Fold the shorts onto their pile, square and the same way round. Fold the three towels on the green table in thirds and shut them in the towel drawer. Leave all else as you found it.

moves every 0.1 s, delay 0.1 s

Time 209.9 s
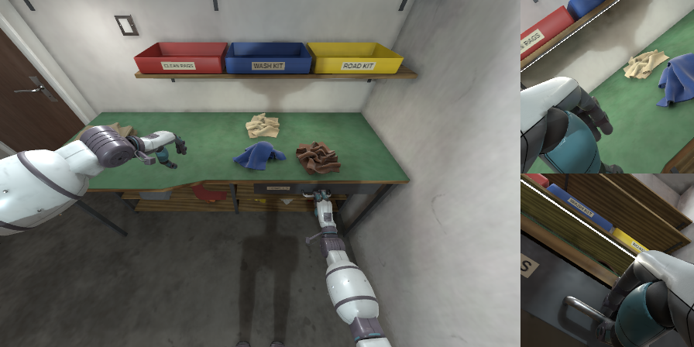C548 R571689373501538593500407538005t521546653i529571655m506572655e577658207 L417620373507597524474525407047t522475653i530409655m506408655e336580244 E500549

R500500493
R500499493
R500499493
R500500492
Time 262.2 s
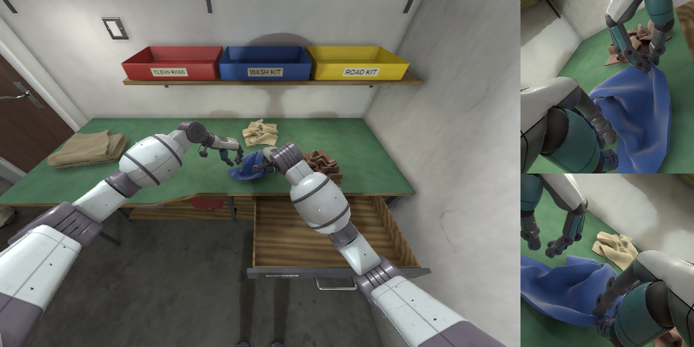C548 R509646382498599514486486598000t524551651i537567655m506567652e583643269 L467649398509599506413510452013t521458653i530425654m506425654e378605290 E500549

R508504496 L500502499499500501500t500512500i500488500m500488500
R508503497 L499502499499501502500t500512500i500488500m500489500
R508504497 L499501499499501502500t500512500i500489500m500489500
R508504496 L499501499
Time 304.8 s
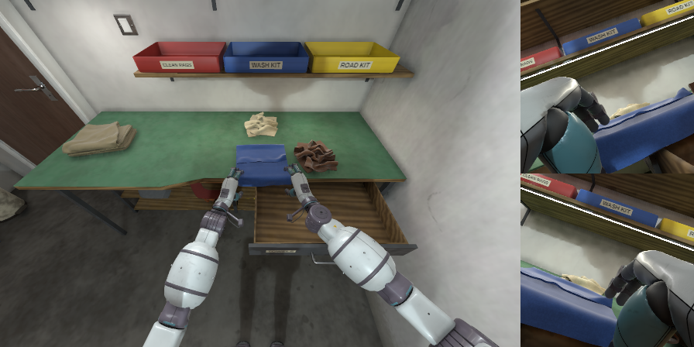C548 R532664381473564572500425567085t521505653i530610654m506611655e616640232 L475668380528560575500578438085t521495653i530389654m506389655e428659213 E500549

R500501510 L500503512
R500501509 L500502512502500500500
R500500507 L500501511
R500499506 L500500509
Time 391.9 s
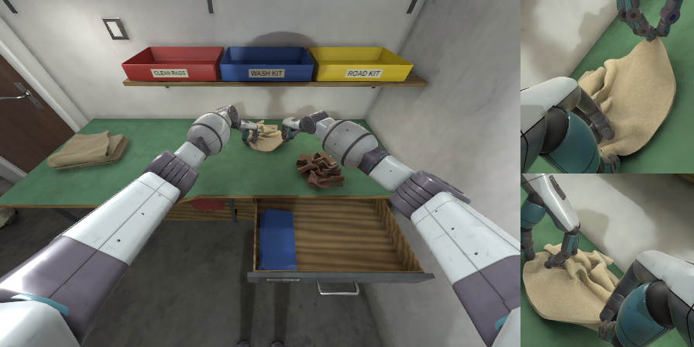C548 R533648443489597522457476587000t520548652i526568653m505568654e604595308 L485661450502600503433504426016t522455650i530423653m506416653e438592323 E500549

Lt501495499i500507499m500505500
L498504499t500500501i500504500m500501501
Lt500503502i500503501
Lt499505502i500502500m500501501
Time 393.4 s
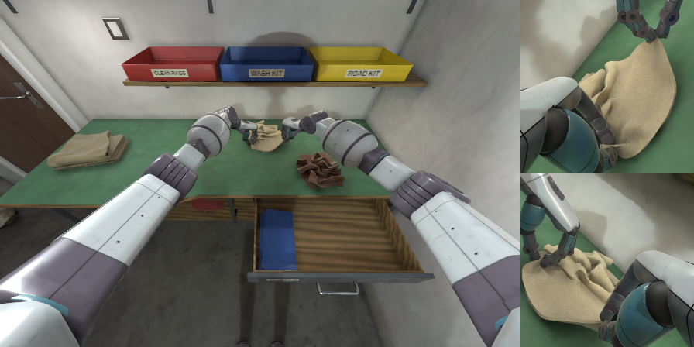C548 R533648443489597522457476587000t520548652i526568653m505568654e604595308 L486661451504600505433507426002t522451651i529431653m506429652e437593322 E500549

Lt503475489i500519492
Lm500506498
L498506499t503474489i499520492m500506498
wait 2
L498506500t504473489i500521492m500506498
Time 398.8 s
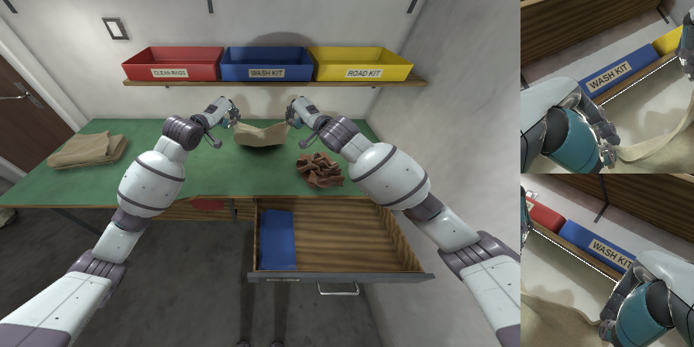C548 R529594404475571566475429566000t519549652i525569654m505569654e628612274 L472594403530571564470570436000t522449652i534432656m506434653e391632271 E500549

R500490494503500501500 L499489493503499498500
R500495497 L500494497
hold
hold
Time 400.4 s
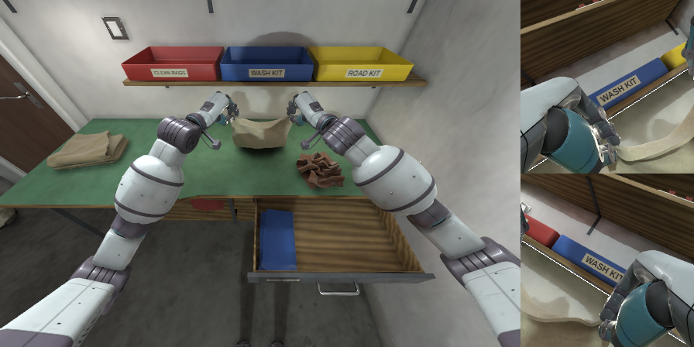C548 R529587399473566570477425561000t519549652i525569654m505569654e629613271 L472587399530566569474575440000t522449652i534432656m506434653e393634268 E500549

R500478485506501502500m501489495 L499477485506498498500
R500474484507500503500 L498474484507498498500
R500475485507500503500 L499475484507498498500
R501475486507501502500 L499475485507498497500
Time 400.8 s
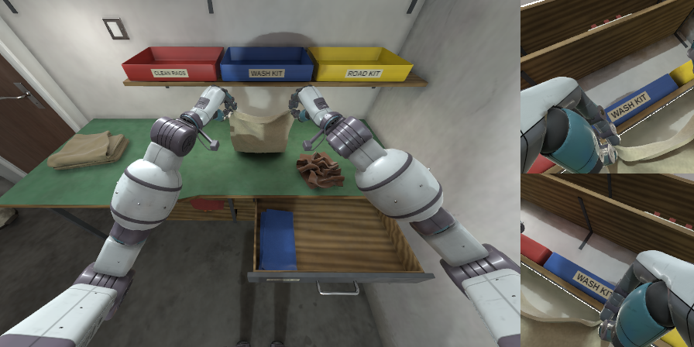C548 R529578394471558576480419555000t520549652i525569654m506569654e628615268 L471578394531558575477581446000t522449652i534432656m506434653e395637265 E500549

R500475486507501502500 L499475486506498497500
R500474486507501503500 L498474486506498498500
R500474486506501503500 L499474486507498498500
R500474486506501502500e497504499 L499475487507498498500
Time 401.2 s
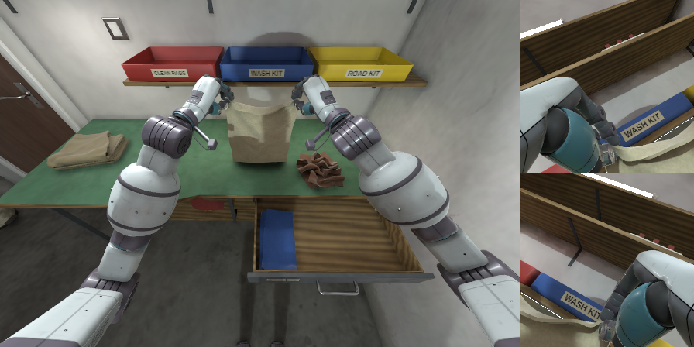C548 R529566388470549582483413547000t520549652i525569654m506569654e627618266 L471566387530550581482587453000t522449652i534432656m506434653e398639264 E500549

R500474487507502502500e497503500 L499474487506498498500
R501474487507502502500e495505500 L500473487506498498500
R500474488506501502500 L499474488506498498500
R500477489505501502500 L499477489506499498500m501508496
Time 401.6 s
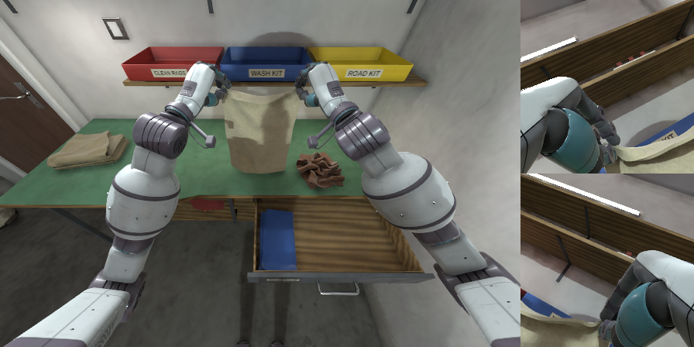C548 R529555382471541587487409539000t520549652i525569654m506569654e626620266 L470555382529541586486591461000t522449652i534432656m506434653e402641264 E500549

R500478491505501502500 L499479491506499498500
R500485493504501501500 L500485493504499498500
R500489495503501501500 L500489495503499499500
hold
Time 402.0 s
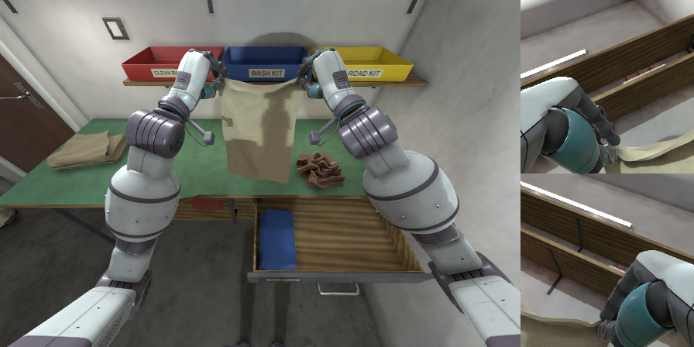C548 R529547378471535589489406533000t520549652i525569654m506569654e623621267 L470547378529535589489594467000t522449652i534432656m506434653e406642265 E500549

R500498499501500500500 L500498499
hold
hold
hold
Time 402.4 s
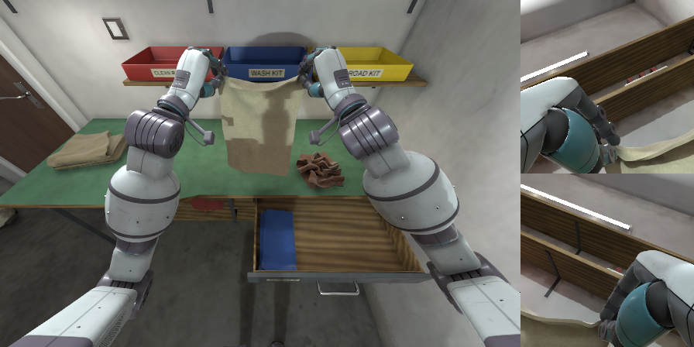C548 R529545378471534590490406532000t520549652i525569654m506569654e623622267 L470546378529534590489594468000t522449652i534432656m507434653e406642265 E500549

B497500500
B485500500
L500499499 B469500500
B456501500
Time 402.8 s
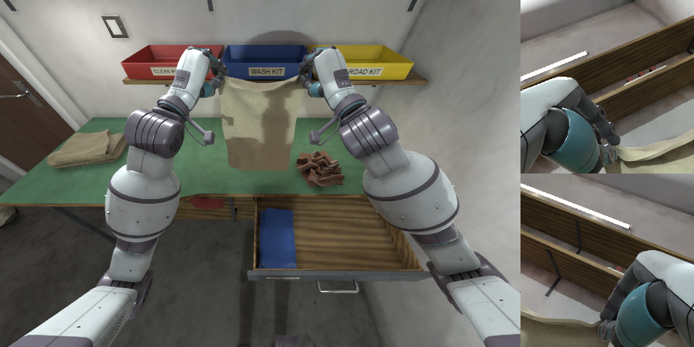C549 R529546378471534589490406533000t520549652i525569654m506569654e623621266 L470547378529534589489594467000t522449652i534432656m507434653e406642265 E500549

B450501500
B452501500
B463500500
B480500500
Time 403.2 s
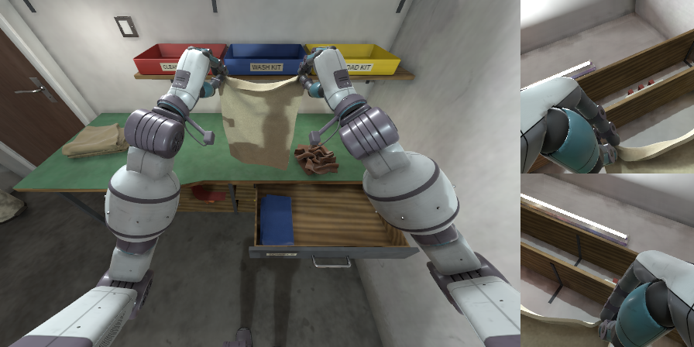C548 R529545378471533590490406532000t520549652i525569654m506569654e623622271 L470545378529533590489594469000t522449652i534432656m507434653e407642270 E500549

hold
hold
hold
hold
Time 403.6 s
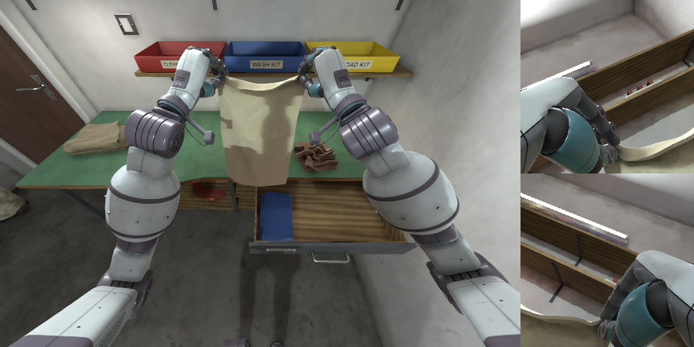C549 R529546378471534590490406532000t520549652i525569654m506569654e623622266 L470546378529534590489594468000t522449652i534432656m507434653e407642264 E500549

hold
hold
hold
hold
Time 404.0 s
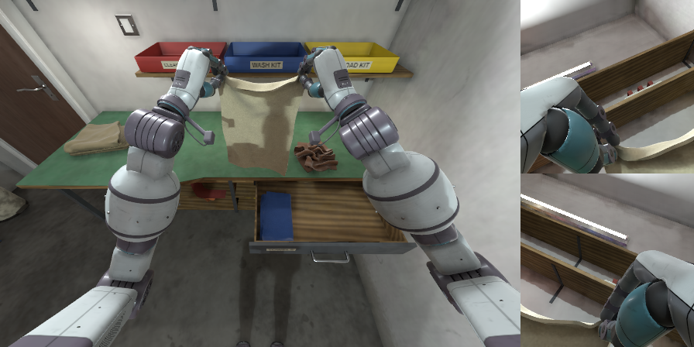C548 R529545378471534590490406532000t520549652i525569654m506569654e623622267 L470545378529534590489594468000t522449652i534432656m507434653e406642266 E500549

hold
hold
hold
hold
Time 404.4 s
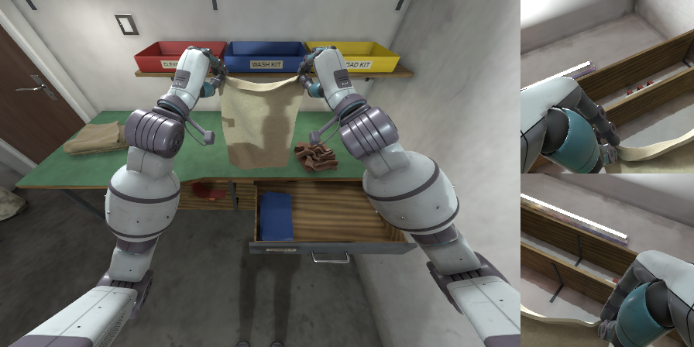C548 R529546378471534590490406532000t520549652i525569654m506569654e623622267 L470546378529534590489594468000t522449652i534432656m507434653e406642265 E500549

hold
hold
hold
hold
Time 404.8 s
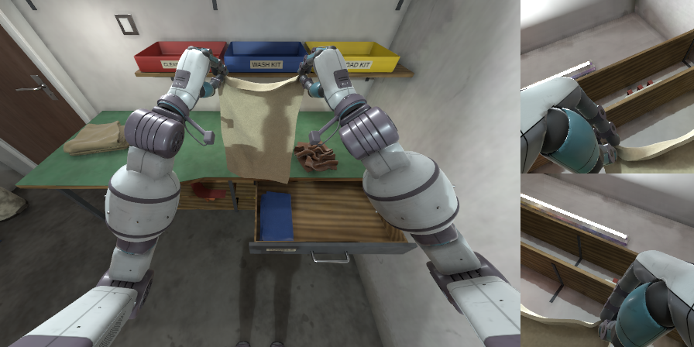C548 R529546378471534590490406532000t520549652i525569654m506569654e623622267 L470546378529534590489594468000t522449652i534432656m507434653e406642265 E500549

hold
hold
hold
hold
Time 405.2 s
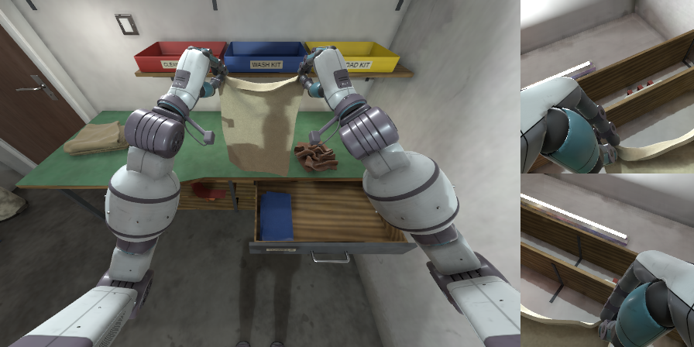C548 R529546378471534590490406532000t520549652i525569654m506569654e623622267 L470546378529534590489594468000t522449652i534432656m507434653e406642265 E500549

hold
hold
hold
hold
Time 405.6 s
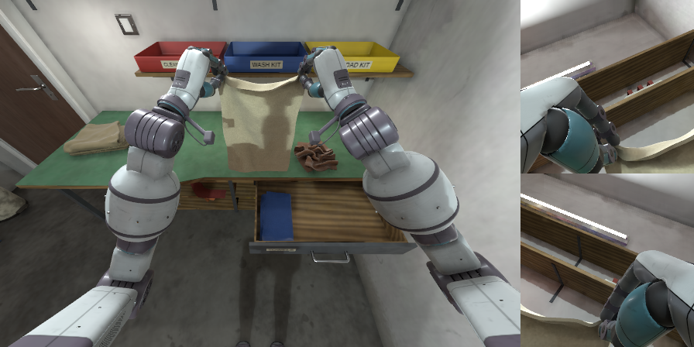C548 R529546378471534590490406532000t520549652i525569654m506569654e623622267 L470546378529534590489594468000t522449652i534432656m507434653e406642265 E500549

hold
hold
hold
hold
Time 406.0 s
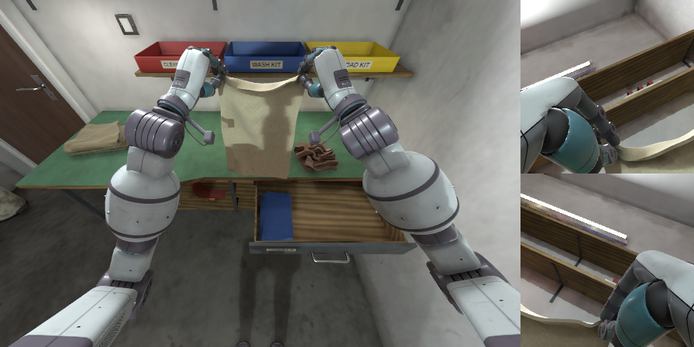C548 R529546378471534590490406532000t520549652i525569654m506569654e623622267 L470546378529534590489594468000t522449652i534432656m507434653e406642265 E500549

hold
hold
hold
hold
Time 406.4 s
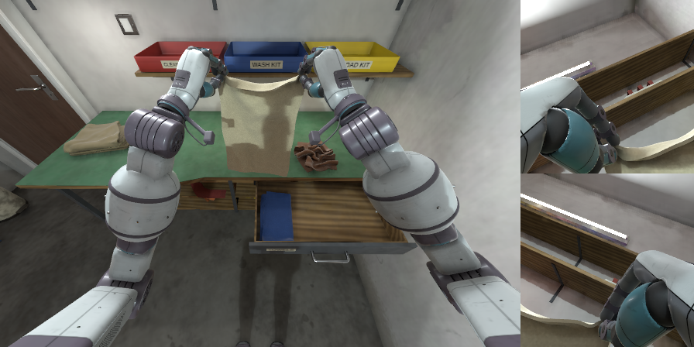C548 R529546378471534590490406532000t520549652i525569654m506569654e623622267 L470546378529534590489594468000t522449652i534432656m507434653e406642265 E500549

hold
hold
hold
hold
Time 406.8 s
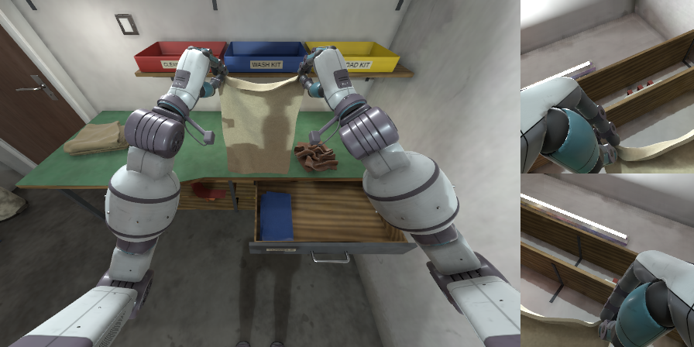C548 R529546378471534590490406532000t520549652i525569654m506569654e623622267 L470546378529534590489594468000t522449652i534432656m507434653e406642265 E500549

hold
hold
hold
hold
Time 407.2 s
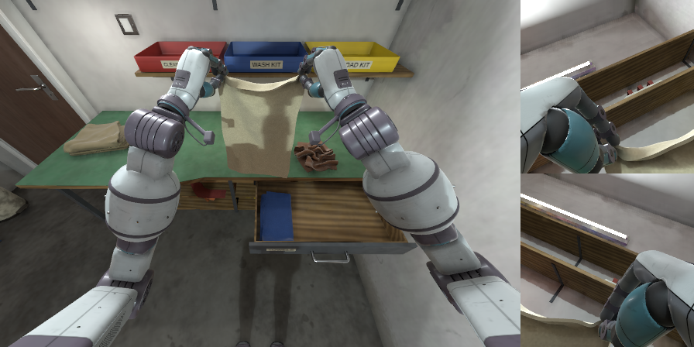C548 R529546378471534590490406532000t520549652i525569654m506569654e623622267 L470546378529534590489594468000t522449652i534432656m507434653e406642265 E500549

hold
hold
hold
hold
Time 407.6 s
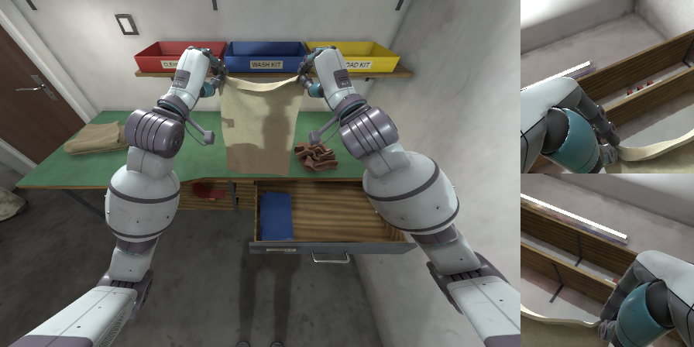C548 R529546378471534590490406532000t520549652i525569654m506569654e623622267 L470546378529534590489594468000t522449652i534432656m507434653e406642265 E500549

hold
hold
hold
R501507498499500500500 L499507498499500500500
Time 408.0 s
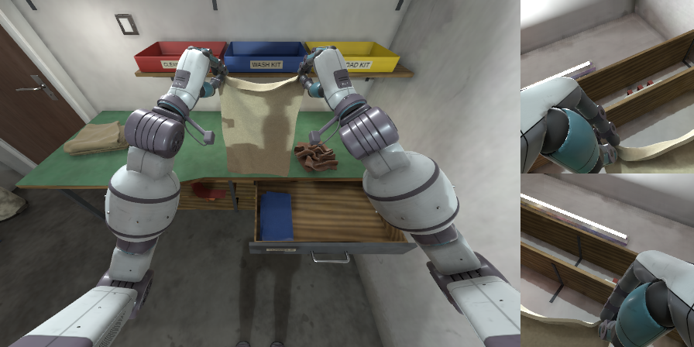C548 R529546378471534590490406532000t520549652i525569654m506569654e623622267 L470546378529534590489594468000t522449652i534432656m507434653e406642265 E500549

R502514496498500499500 L498514496498500500500
R502522495497500499500 L498522495497500501500
R502526495497500499500 L498526495497500501500
R501531498496500499500 L499531497496500501500
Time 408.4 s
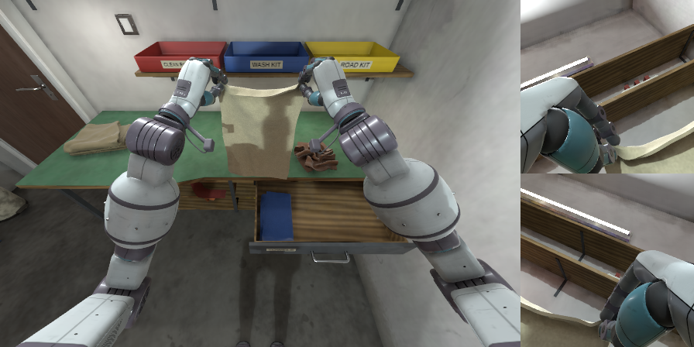C548 R530553376472537588489407535000t520549652i525569654m506569654e624623263 L469552377529537588488593465000t522449652i534432656m507434653e405644261 E500549

R501533500496500499500 L500532499496500501500
R500533501496500499500e503506484 L500532501496500501500
R500530503497500499500e503504487 L500530503496500501500
R500521507497500499500e501500496 L500521508497500501500
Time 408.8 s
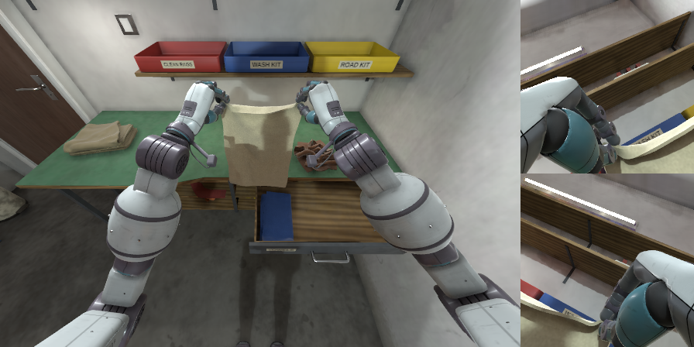C548 R530566376472542586487409540000t520549652i525569654m506568654e624627255 L469566376528542586487591460000t522449652i534432656m507434653e404647252 E500549

R500513514496500499500e500497505 L500514514497500501500
R500507524496500499500e499493516 L499508524497500501500
R500506533497500499500e498491523 L499506532497500501500
R500505536497500499500e497490524 L500505536497500501500
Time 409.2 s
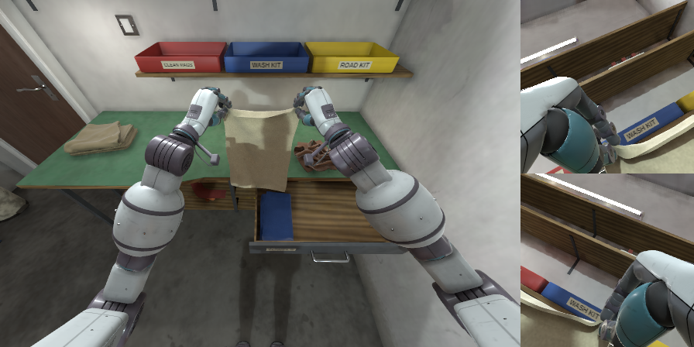C548 R530572384473546584486411544000t520549652i525569654m506568654e624626257 L469572384527546584486589456000t522449652i534432656m507434653e404647253 E500549

R500505535497500499500e496490523 L500505535497500501500
R501505532498500499500 L500505532498500501500
R500508529498499499500 L500508529498500501500
R500508529498500499500 L500508529498500501500
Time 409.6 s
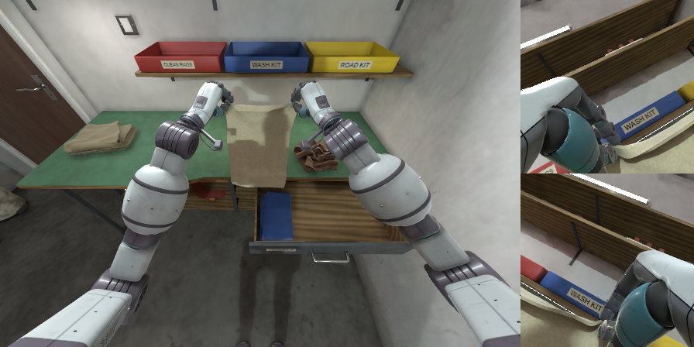C548 R530575398473550582485413548000t520549652i525569654m506568654e622622267 L469575398527550582484587453000t522449652i534432656m507434653e404642263 E500549

R500509529498500499500 L500509530497500500500
R500511529498500500500 L499511529497500500500
R501511529498500500500 L499511528498500501500t504470486
R500512527497500499500 L500512527498500501500
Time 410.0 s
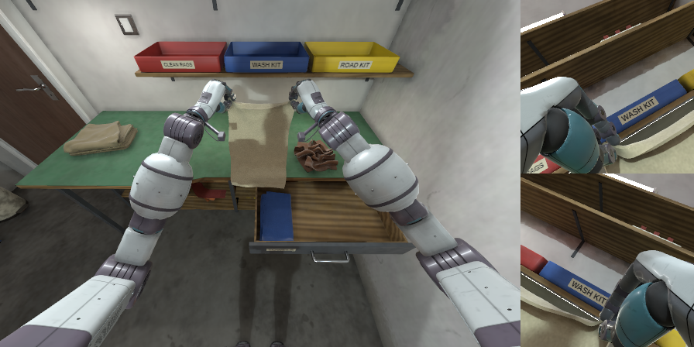C548 R530579411474553581484415550000t520548652i525569654m506568654e619620274 L469579411526553580484585449000t522449652i534432656m507434653e404638271 E500549

R500512526497500499500 L500512526498500501500
R500515525497500499500e496492515 L500515525497500501500
R500517525497500499500e496493514 L500517525497500501500
R501518525497500499500e494494513 L500519524497500501500
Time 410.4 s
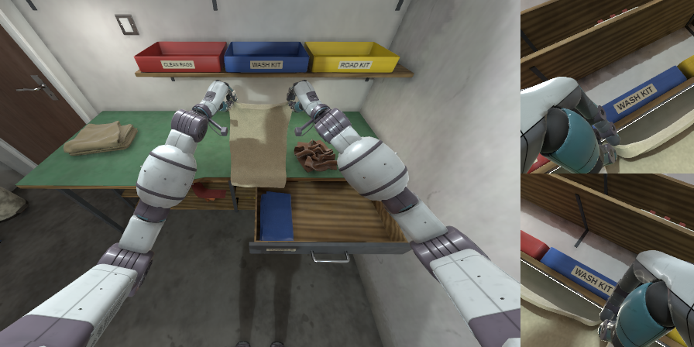C548 R530585422475557578482418554000t520548652i525569654m506568654e617617280 L469585422526557578482582446000t522449652i534432656m507434653e405635277 E500549

R500519524497500499500e492495511 L499519523497500501500
R500520522497500499500e492496511 L499520522497500501500
R500522521497500499500e492496511 L500521522497500501500
R500523521497500499500e493496511 L500523521497500501500
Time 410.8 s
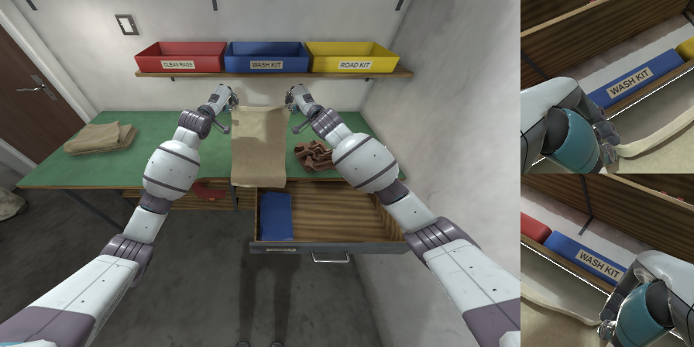C548 R530594432475561576481420558000t520548652i525568654m506568654e614615286 L469594432525561576481579442000t522449652i534432656m507434653e406631282 E500549

R500521521497500499500 L500521521497500501500
R500523520496500499500 L500523520497499501500
R500523519496501499500 L500523519497499501500
R500523518497501499500 L500523518496500501500
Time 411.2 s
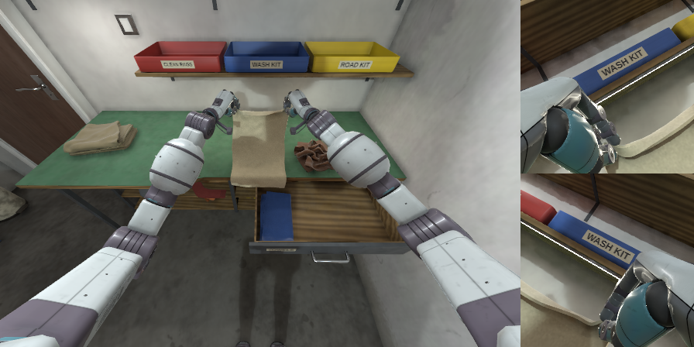C548 R530603441476565572480424561000t520548652i525568654m506568654e610613290 L469603441524564573480577439000t522449652i534432656m507434653e407629286 E500549

R500524518497500499500 L500524518496500501500
R500523519496500499500 L499524518497500501500
R500523519496500499500 L500524519497500501500
R500524519497500499500 L500524519497500501500
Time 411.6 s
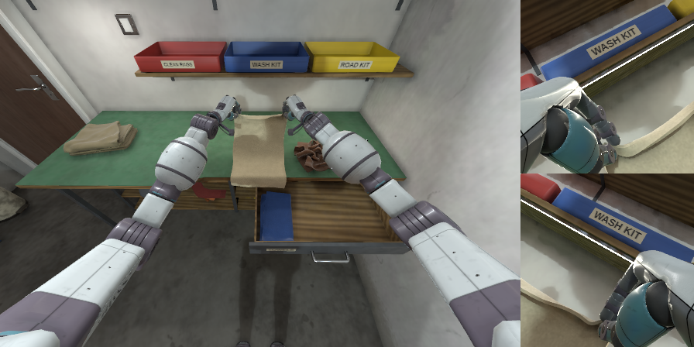C548 R530614449477569569479427565000t520548652i525568654m506568654e606611295 L469614449523568569479573435000t522449652i534432656m507434653e409626291 E500549

R501524519498500499500 L500523519497500501500
R500523519498500499500 L500523519498500501500
R500522520498500499500 L499522520498500501500
R500523521497500499500 L499523520498500501500
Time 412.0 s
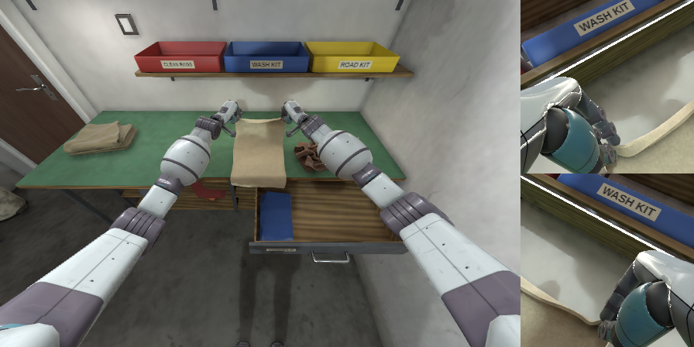C548 R530624457478571567478430568000t520548652i525568654m506568654e601609300 L469624457522571567478570432000t522449652i534432656m507434653e411621297 E500549

R500522521 L499522521498500501500
R501521521498501499500 L500522521498500501500
R500522520 L501521521
R500519519499500499500 L501519519499500500500
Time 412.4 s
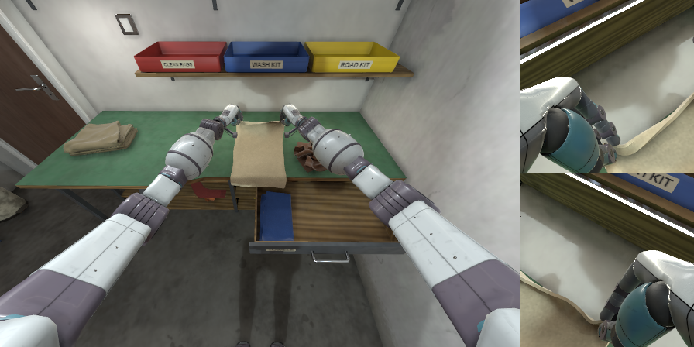C548 R530634466479574564477432570000t520548652i525568654m506568654e594604307 L469634466521573564477568430000t522449652i534432656m507434653e414614304 E500549

R500517517 L499516517
R501511514 L498511513499499500500
R500508508 L499508509
R501504504
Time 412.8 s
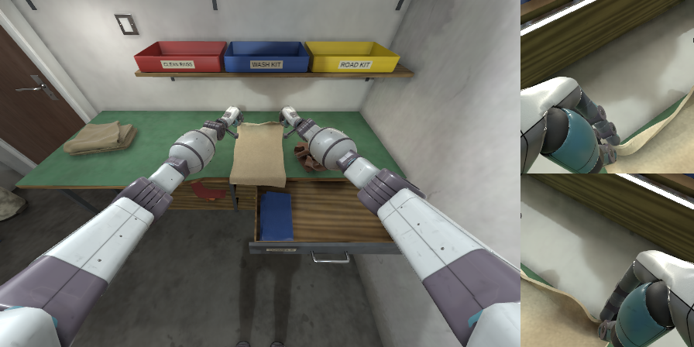C548 R530640473479574564477433570000t520548652i525568654m506568654e586599313 L469640472521574564478567429000t522449652i534432656m507434653e417606311 E500549

R500501501
hold
L500500500
hold
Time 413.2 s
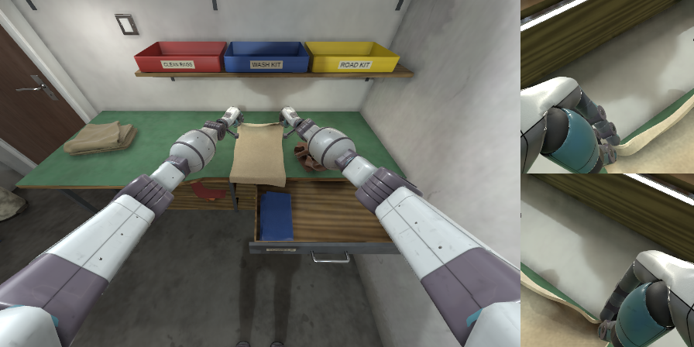C548 R530641473479574564477433570000t520548652i525568654m506568654e584599314 L469640473521574564478567429000t522449652i534432656m507434653e418604313 E500549

hold
hold
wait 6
R500501505501500500500 L500501500
R499502509502500501500 L500502500501500500500
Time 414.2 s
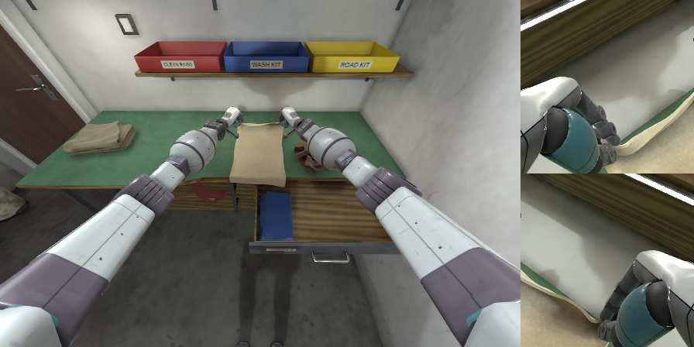C548 R530641473479574564477433570000t520548652i525568654m506568654e584599314 L469641473521574564478567429000t522449652i534432656m507434653e418604313 E500549

R498503511503501501500 L499503500502500500500
R499503511503501501500 L499503500502501500500
R499503511503500501500 L500503500502501500500
R499501510503500501500
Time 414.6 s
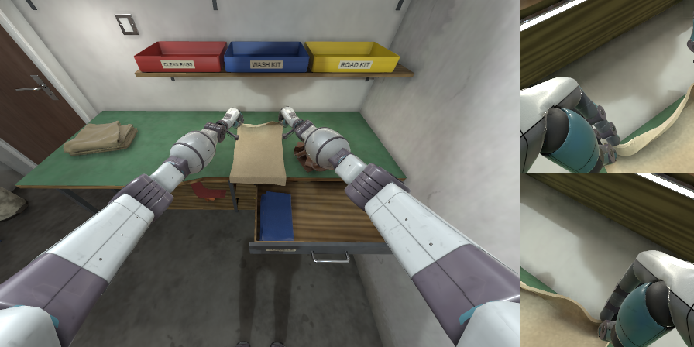C548 R530642478478571567478430568000t520548652i525568654m506568654e577598317 L469642473521573565477569431000t522449652i534432656m507434653e418604313 E500549

R499502506
L500501500
R501499501500501500500
L500500500
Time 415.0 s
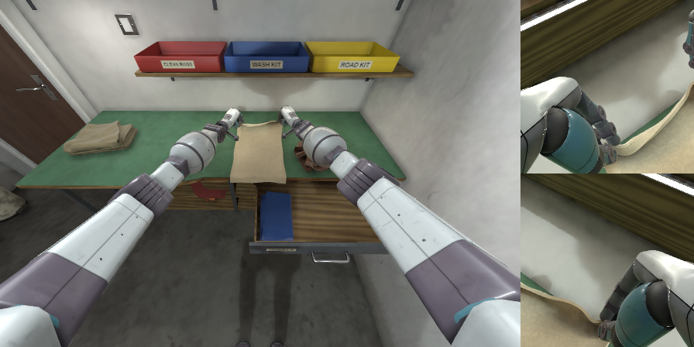C548 R529642480478570568479428566000t520548652i525568654m506568654e571595319 L469642473521572566477569432000t522449652i534432656m507434653e418604313 E500549

hold
hold
hold
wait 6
R500500493 L500501495
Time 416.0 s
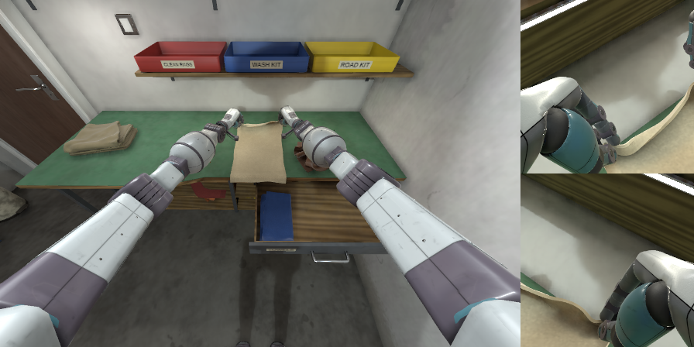C548 R529642480478570568479428566000t520548652i525568654m506568654e571596319 L469642473521572566477569432000t522449652i534432656m507434653e417603313 E500549

R499500485499499500500 L500503489
R499501477498499499500 L499505483
R498498472 L499502480500499500500
R498499469498500499500 L498502477499499499500
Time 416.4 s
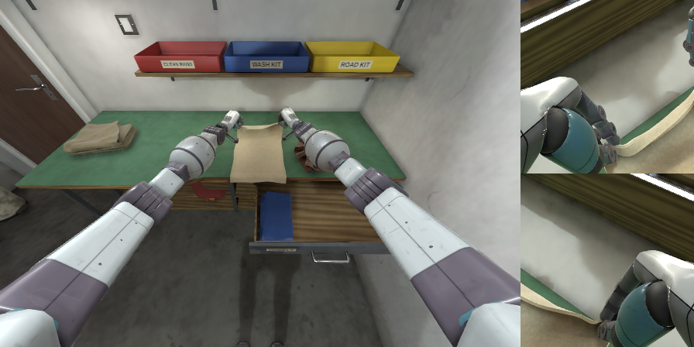C548 R529642475478571567478429567000t520548652i525568654m506568654e579602314 L469643469521572566477569431000t522449652i534432656m507434653e416610308 E500549

R499500469 L498503476
R498499470499499500500 L498501476500500500500
R497503469498499500500 L498503475499500501500
R498503470e519515478 L498503475
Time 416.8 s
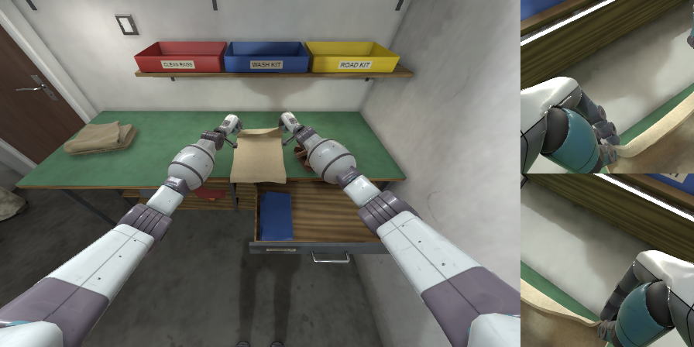C548 R528642462479573566477431569000t520548652i525568654m506567654e589613303 L468644459521573565478568430000t522449652i534432656m507434653e415622298 E500549

R498502470499500500500e517515478 L498501476
R499503470499500500500e515516477 L498503475
R498504470e512516477 L499503476499500500500
R498505470e510516476 L499505476
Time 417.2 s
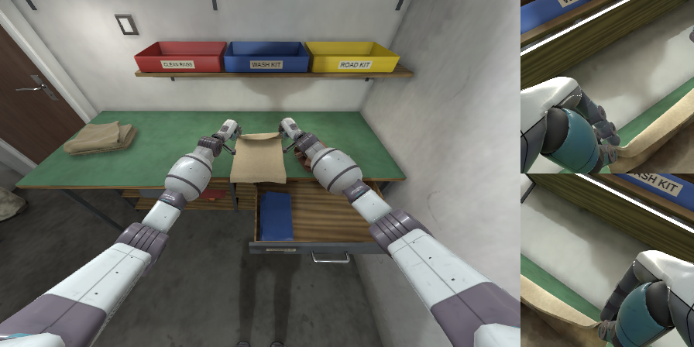C548 R528643448479574564477433570000t520548652i525568654m506567654e596620293 L467645448520574564477568430000t522449652i534432656m507434653e413630288 E500549

R498506470e508516475 L499506477
R498510470e507517475 L499509477
R499510471e506516475 L499508478
R499512472e504516476 L499510478
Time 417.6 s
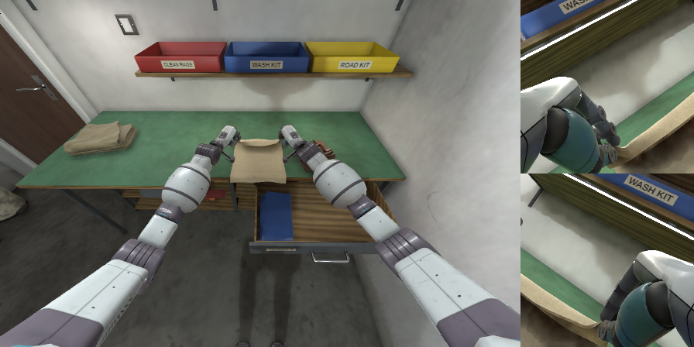C548 R527646436479574564477433570000t520548652i525568654m506567654e599628282 L466647438520574564478567429000t522449652i534432656m507434653e411636278 E500549

R499512474e502515477 L499511480
R498514477e501514479 L499512482
R498514481e499512482 L499511485
R498512486e498509486 L499511489
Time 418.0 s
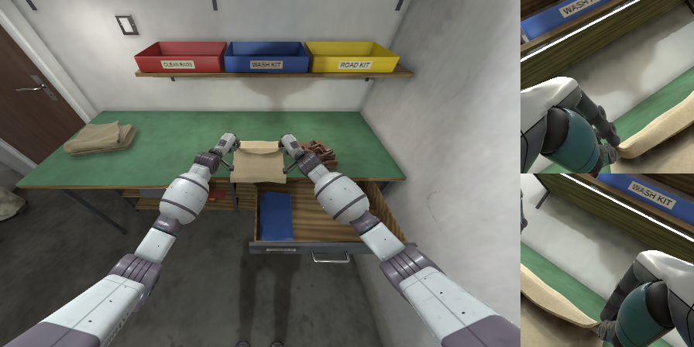C548 R527651425479574564477433570000t520548652i525568654m506567654e601634272 L466652430521574564478567429000t522449652i534432656m507434653e410641270 E500549

R499508491e499506491 L499507493
R500504496e500502496
R500503498e500501498 L500502499
hold
